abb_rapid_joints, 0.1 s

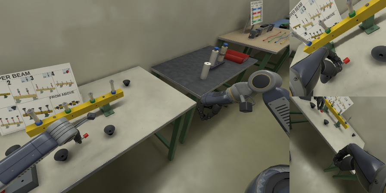R joints 88 71 -66 97 95 -85 -35, 420 -383 192, 0 0 -100, 76 65 0, 0, tips 15 43 124, 24 52 125, 6 52 125, -10 41 60, -21 41 55. L joints 39 65 -88 93 30 -81 83, 562 161 60, 3 -9 -100, -90 -44 1, 1, tips 15 -36 124, 24 -54 125, 6 -52 126, -10 -42 57, -22 -41 51. Torso joints 573. Base. Head -17 39. Camera 116 -27 625, 74 -23 -63, -29 -96 0
T_ROB_R: MoveAbsJ [88.2,71.3,-66.4,97.3,95.2,-84.6,-34.9], vmax, fine, tool0;
T_ROB_R: g_MoveTo 0.0;
T_ROB_R: Set_thumb [14.9,43.2,123.9];
T_ROB_R: Set_index [23.9,51.6,125.1];
T_ROB_R: Set_middle [5.9,51.8,124.6];
T_ROB_R: Set_ring [-9.8,41.3,60.1];
T_ROB_R: Set_little [-21.5,40.5,54.7];
T_ROB_L: MoveAbsJ [38.7,64.7,-88.4,92.9,29.6,-81.4,83.0], vmax, fine, tool0;
T_ROB_L: g_MoveTo 1.3;
T_ROB_L: Set_thumb [15.5,-36.4,124.4];
T_ROB_L: Set_index [23.9,-53.7,125.3];
T_ROB_L: Set_middle [6.0,-51.8,125.6];
T_ROB_L: Set_ring [-10.2,-41.9,56.7];
T_ROB_L: Set_little [-21.7,-40.9,51.2];
Set_torso [572.5];
Set_base [0.0,0.0,0.0];
Set_head [-16.9,39.1];

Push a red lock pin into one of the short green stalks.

T_ROB_R: MoveAbsJ [88.2,71.3,-66.4,97.2,95.1,-84.5,-34.9], vmax, fine, tool0;
T_ROB_R: Set_thumb [15.0,46.6,122.7];
T_ROB_R: Set_index [22.9,49.3,124.4];
T_ROB_R: Set_middle [6.1,49.6,123.7];
T_ROB_R: Set_ring [-9.9,41.4,59.9];
T_ROB_R: Set_little [-21.1,40.5,54.9];
T_ROB_L: MoveAbsJ [47.0,65.1,-86.4,97.7,36.9,-71.5,70.5], vmax, fine, tool0;
T_ROB_L: g_MoveTo 0.0;
T_ROB_L: Set_thumb [16.4,-48.2,120.3];
T_ROB_L: Set_index [22.6,-48.1,123.2];
T_ROB_L: Set_middle [5.6,-45.7,122.4];
T_ROB_L: Set_ring [-10.5,-41.8,56.8];
T_ROB_L: Set_little [-21.5,-41.5,51.3];
Set_head [-16.8,39.1];
